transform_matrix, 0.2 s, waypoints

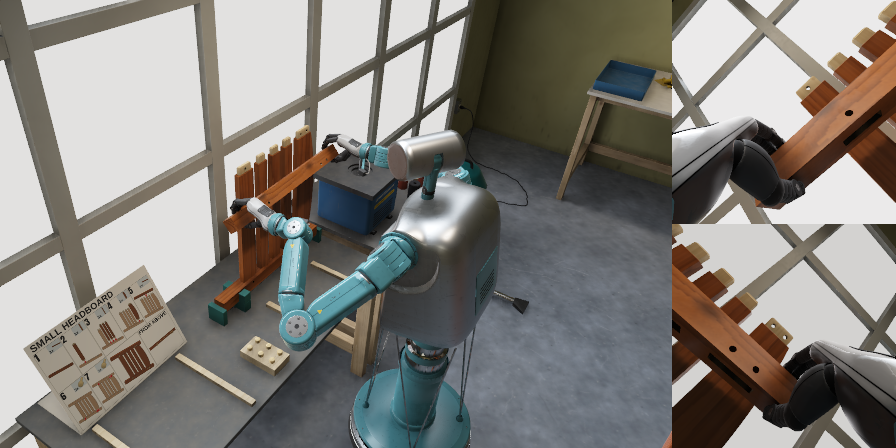R 561 -204 456, 75 -1 -67, 67 1 75, 39, tips 15 19 124, 21 72 125, 4 73 125. L 560 283 451, 75 -1 -66, -66 -1 -75, 39, tips 15 -20 124, 22 -73 125, 4 -74 125. Base. Camera -380 1364 1474, 40 -70 -59, -85 -53 6
right matrix: 0.006 0.666 0.746 0.561 1.000 0.005 -0.013 -0.204 -0.013 0.746 -0.666 0.456; gripper: 0.039; thumb: 0.015 0.019 0.124; index: 0.021 0.072 0.125; middle: 0.004 0.073 0.125
left matrix: -0.001 -0.664 0.748 0.560 -1.000 -0.013 -0.013 0.283 0.018 -0.748 -0.664 0.451; gripper: 0.039; thumb: 0.015 -0.020 0.124; index: 0.022 -0.073 0.125; middle: 0.004 -0.074 0.125
base: 0.000 0.000 0.000

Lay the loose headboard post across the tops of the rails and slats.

right matrix: 0.008 0.540 0.842 0.567 1.000 0.008 -0.014 -0.202 -0.014 0.842 -0.539 0.512; gripper: 0.024; thumb: 0.019 0.057 0.111; index: 0.020 0.048 0.117; middle: 0.005 0.059 0.121
left matrix: -0.003 -0.536 0.844 0.567 -1.000 -0.010 -0.010 0.285 0.014 -0.844 -0.536 0.507; gripper: 0.024; thumb: 0.018 -0.056 0.112; index: 0.021 -0.049 0.118; middle: 0.004 -0.061 0.121
